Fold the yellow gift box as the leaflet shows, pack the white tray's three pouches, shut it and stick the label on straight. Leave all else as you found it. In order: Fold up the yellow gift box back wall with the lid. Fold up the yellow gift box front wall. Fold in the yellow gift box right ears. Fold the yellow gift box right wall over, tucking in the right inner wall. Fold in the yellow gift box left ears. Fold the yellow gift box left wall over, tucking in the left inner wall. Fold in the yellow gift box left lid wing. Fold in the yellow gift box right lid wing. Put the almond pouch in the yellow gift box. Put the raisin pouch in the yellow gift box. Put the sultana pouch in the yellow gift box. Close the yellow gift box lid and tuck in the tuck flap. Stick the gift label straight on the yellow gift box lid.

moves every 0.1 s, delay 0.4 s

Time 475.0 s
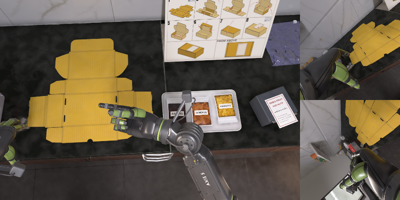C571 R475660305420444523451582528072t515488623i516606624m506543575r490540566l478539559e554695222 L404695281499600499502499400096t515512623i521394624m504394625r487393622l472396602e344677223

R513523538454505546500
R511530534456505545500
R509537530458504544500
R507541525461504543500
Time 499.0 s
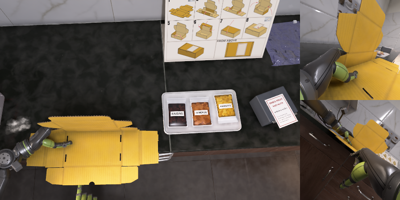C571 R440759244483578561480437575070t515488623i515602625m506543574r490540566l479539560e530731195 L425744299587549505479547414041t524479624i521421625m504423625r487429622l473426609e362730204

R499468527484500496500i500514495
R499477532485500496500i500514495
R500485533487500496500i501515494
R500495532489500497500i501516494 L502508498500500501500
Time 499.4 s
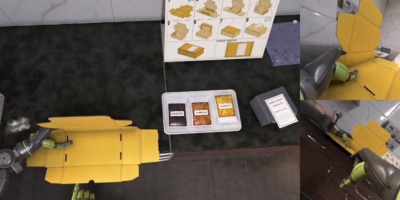C571 R441745248488588545477453585068t515488623i515598626m506543574r490540566l479539560e528726205 L425745299587549506478548415039t525476624i521420625m504423625r487429622l472426609e363731205

R500503528492500498500i501515494
R501509523495500499500i501514494e498492508 Li500503500
R501509517
R502506509499500500500i500505498
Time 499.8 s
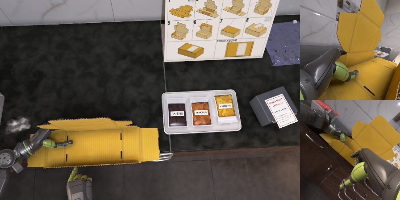C571 R440740260493596527475473593070t515488623i515603625m506543574r490540566l479539560e524718215 L425745299587549506479549415040t525477624i521421625m504423625r487429622l473426609e363731204

Ri500505498
R502504505i500504498 L502509498
hold
Ri500503498
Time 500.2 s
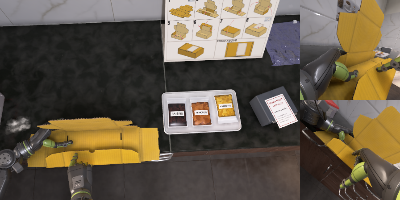C571 R440742266494597523474476594074t515488623i515609622m506543574r490540566l479539560e523716217 L425745299587549506479549415040t525476624i521421626m504423625r487429622l473426609e363731204

hold
Ri500503499
hold
hold
Ri501502499
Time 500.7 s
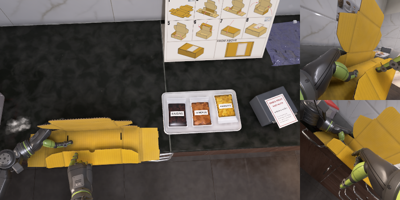C571 R440742266493597524474475593073t515488623i515608623m506543574r490540566l479539560e524716217 L425745299587549506479549415039t524476624i521420626m504423625r487429622l473426609e363731204

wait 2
Ri501501500
hold
Ri501500500
Ri501500500
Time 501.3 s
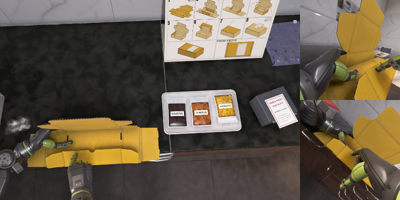C571 R440742266493597524474475593073t515488623i515608623m506543574r490540566l479539560e524716217 L425745299587549506479549415039t524476624i521420626m504423625r487429622l473426609e363731204

Ri500499500
hold
hold
Ri500498501
hold
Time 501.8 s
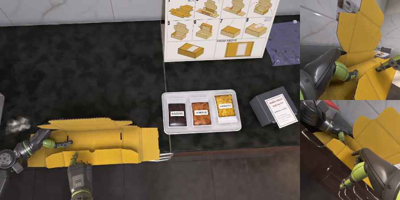C571 R440741267493597524474475593073t515488623i515607623m506543574r490540566l479539560e524716217 L425745299587549506479549415039t525476624i521420626m504423625r487429622l473426609e363731204

hold
Ri500498501
hold
Ri500497500
hold
Ri500497501
Ri500496501
Ri500494502
Ri501493502
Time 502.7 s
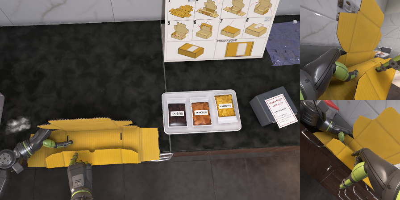C571 R440741267493597524474475593073t515488623i515607623m506543574r490540566l479539560e524716217 L425745299587549506479549415039t525476624i521420626m504423625r487429622l473426609e363731204

Ri501491503
Ri501489503
Ri500488503
Ri500489503
Ri500491502
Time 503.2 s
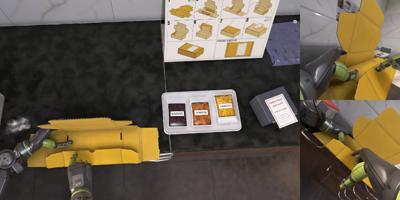C571 R440741267493597524474475593072t515488623i515606623m506543574r490540566l479539560e524716217 L425745299587549506479549415039t525476624i521420626m504423625r487429622l473426609e363731204

hold
hold
hold
hold
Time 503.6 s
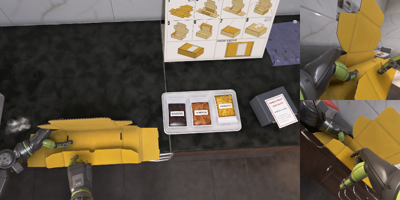C571 R440741267493597524474475593067t515488623i516597626m506543574r490540566l479539560e523716217 L425745299587549506479549415039t525476624i521420626m504423625r487429622l473426609e363731204

R503505501
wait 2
Ri499498501
hold
Ri499498500
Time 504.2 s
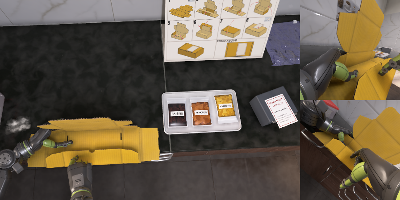C571 R440741267493597524474475593066t515488623i516595626m506543574r490540566l479539560e524716217 L425745299587549506479549415039t525476624i521420626m504423625r487429622l473426609e363731204

Ri499499499
Ri499501499
Ri500502499
hold
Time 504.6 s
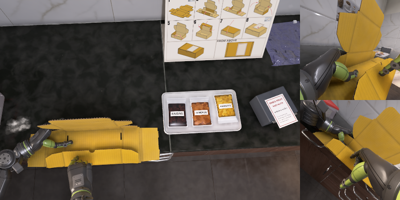C571 R440741267493597523474476593066t515488623i515595627m506543574r490540566l479539560e524716217 L425745299587549506479549415039t525476624i521420626m504423625r487429622l473426609e363731204

R503499496
R503486482497501499500
R504473474496502499500t500505501i499494502
R506465476496503499500i499493502
R507470483496503498500i499497501
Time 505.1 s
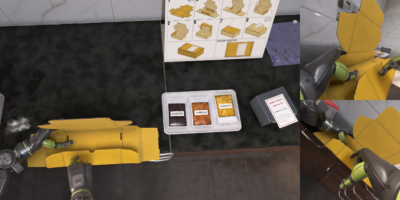C571 R440741266493597523474476594067t515488623i516597625m506543574r490540566l479539560e524716217 L425745299587549506479549415040t525476624i521420626m504423625r487429622l473426609e363731204

R504485492497502499500i500506499
Ri500509498
R501500500i501508498
Ri500504499
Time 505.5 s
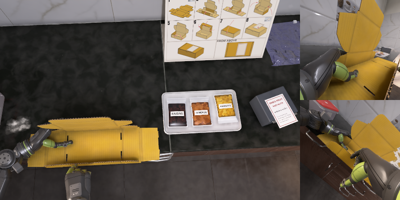C571 R442729256496598518477481595060t515492624i515591627m506543574r490540566l479539560e521714219 L425745299587549506479549415040t525477624i521421626m504423625r487429622l473426609e363731204

R510498504499501501500t499507501i500495500
R529495512497503504500t500507500i500494500e528495493
R544494518495504506500e542493487
R549493519495504507500t500504500i500497500e544492483
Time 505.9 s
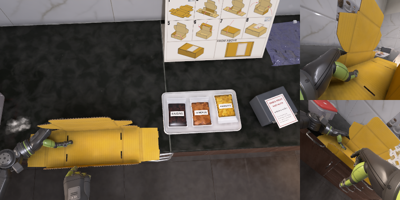C571 R442728256496598517478483596064t515493624i515600625m506543574r490540566l479539560e521714220 L425745299587549506479549415040t525477624i521421626m504423625r487429622l473426609e363731204

R548494522495504508500t500504500i500496500e541492482
R544495527495503509500t500510501i500489501m500500498r500500498l500500498
R541497531495503509500t500503500i500498500m500500499r500500499l500500499
R539497534495504509500t500498500i500502500m500500501r500499500l501500500
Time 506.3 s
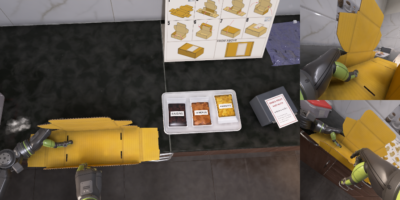C571 R458726262489599511484487598054t515500624i515594625m506543574r490540566l479539560e536711215 L425745299587549506479548415040t525477624i521421626m504423625r487429622l473426609e363731204

R538498536495504509500m500500501r500500501l500500501
R537498537495503510500
R536501537495503510500
R534507536496502510500
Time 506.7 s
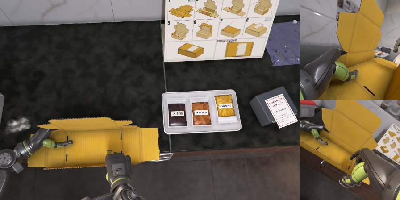C571 R474724273478597505489492599045t515506625i515588626m506543573r490540565l479539559e549708208 L425745299587549506479548415040t525477624i521421626m504423625r487429622l473426609e363731204

R530514536498501511500
R526522536499501512500
R514525528500501510500
R494522513501501506500
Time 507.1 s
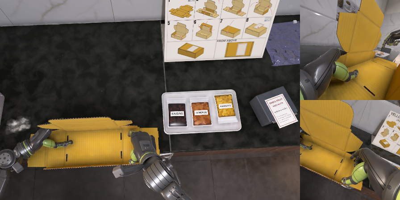C571 R489725289464593498494499600050t515502625i515591626m506544574r490540566l478539560e551705207 L425745299587549506479548415040t525477624i521421626m504423625r487429622l473426609e363731204

R479518501501501503500
R474517497500500502500
R478513492
R487507480500500498500
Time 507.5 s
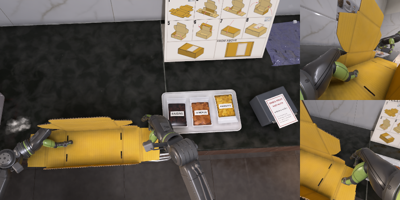C571 R496735303449586497495500600050t515502625i515591626m506544574r490540566l478539560e547708209 L425745299587549506479548415040t525477624i521421626m504423625r487429622l473426609e363731204

R490501471501500494500
R485499469501500490500
R475499475500500487500
R468499485500500486500i501497500
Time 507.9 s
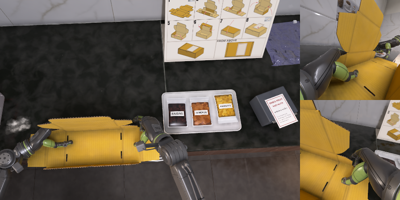C571 R487740298448586497495500600050t515502625i515591626m506544574r490540566l478539560e545713207 L425745299587549506479548415040t525477624i521421626m504423625r487429622l473426609e363731204

R465498495500499487500e478497521
R465498502500499490500e475495523
R481499502500499494500
R514499497500500497500
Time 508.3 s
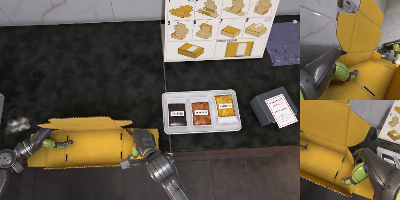C571 R481741289462592499496500600051t515502625i514592625m506544574r490540566l478539560e544714207 L425745299587549506478548415040t525477624i521420626m504423625r487429622l473426609e363731204

R540499493501500499500
R549499490502500500500
R547500486502500501500i500501500
R542502480502500501500
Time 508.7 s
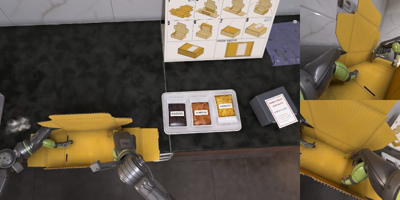C571 R471740289474596499495500600050t515502625i515590625m506544574r490540566l478539560e540712211 L425745299587549506479548415040t525477624i521420626m504423625r487429622l473426609e363731204

R522502481
R490501491
R470499507
R474497524
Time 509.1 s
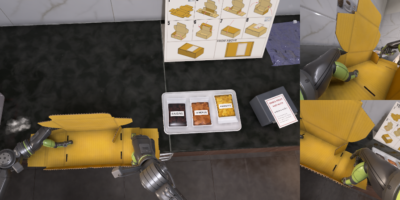C571 R493741282473596502496497600050t515503625i515591625m506544574r490540566l478539560e555711199 L425745299587549506478548415040t525477624i521420626m504423625r487429622l473426609e363731204

R482497530
R480498522t500501500
R474499510t501500500i500502500
R469499502t502500500e481501514
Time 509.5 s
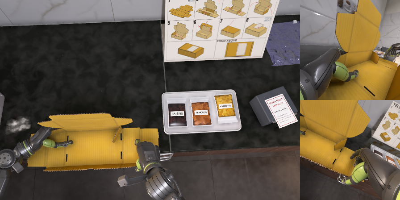C571 R487741282473596502496497600051t515502624i515591625m506544574r490540566l478539560e550712203 L425745299587549506478548415040t525477624i521420626m504423625r487429622l473426609e363731204

R468499498t504497500i500503500
R472499498
R474499498t505497500i501503500
R477500498t504497500i501503500
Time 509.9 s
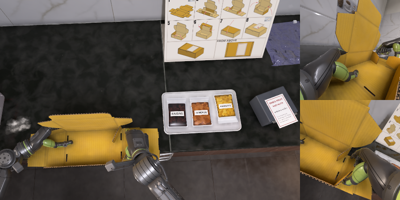C571 R478740291474596502495497600051t512501624i515592625m506544574r490540566l478539560e541713211 L425745299587549506478548415040t525477624i521420626m504423625r487429622l473426609e363731204

R482500498
R491499499
R507499500t500499500
R528498501i501502499
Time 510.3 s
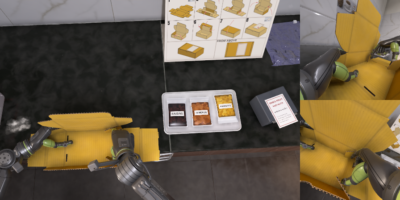C571 R465740290474596502496497600055t516499624i515594626m506544574r490540566l478539560e534714214 L425745299587549506478548415041t525477624i521420626m504423625r487429622l473426609e363731204

R544498502i500502499
R549498502500499500500t499500500
R540498501t498500500
R521498500t498501500i499499500
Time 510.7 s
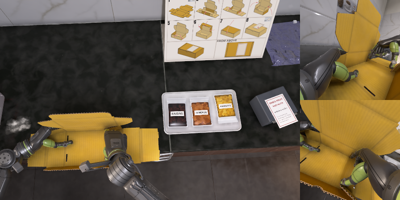C571 R468740290474596502496497600056t517498624i516595626m506544574r490540566l478539560e535714213 L425745299587549506479548415041t525477624i521420626m504423625r487429622l473426609e363731204

R504499500
Ri500499501
hold
hold
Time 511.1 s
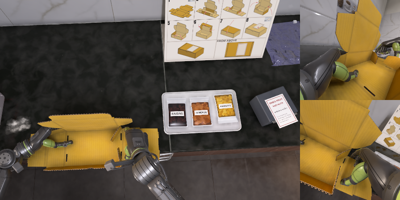C571 R484739291474596502495496600057t515498624i515596625m506544574r490540566l478539560e545712208 L425745299587549506479548415040t525477624i521420626m504423625r487429622l473426609e363731204

hold
hold
hold
L500499500500500500500
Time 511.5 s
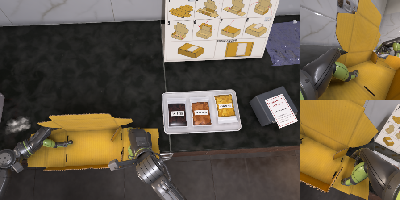C571 R484740291474596502495497600056t515498624i515595626m506544574r490540566l478539560e545712208 L425745299587549506479548415040t525477624i521420626m504423625r487429622l473426609e363731204

hold
R499499499
hold
L500499499500500500500
hold
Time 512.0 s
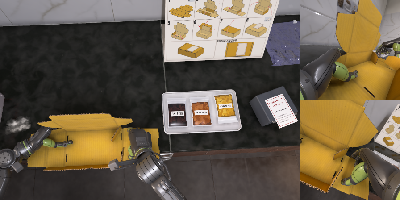C571 R484740291474596502495497600056t515498624i515595626m506544574r490540566l478539560e545712208 L425744300587549506479548415042t524480624i521422626m504423625r487429622l472426609e363731205

hold
hold
L499500498
L500499499500500500500
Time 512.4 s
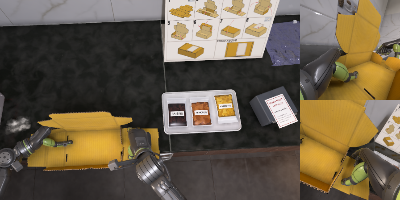C571 R483740291474596502495497600056t515498624i515595626m506544574r490540566l478539560e545712208 L426744300587549505479547414043t522481624i521422626m504423625r487429622l472426609e363730205

hold
hold
hold
R510498491507498499500t500509500i500493500 L500507497502500502500t494503500r500499500
R520496484514496498500t500512500i500489500 L500512495t494505500i500499500m500497500r500495500l500496501
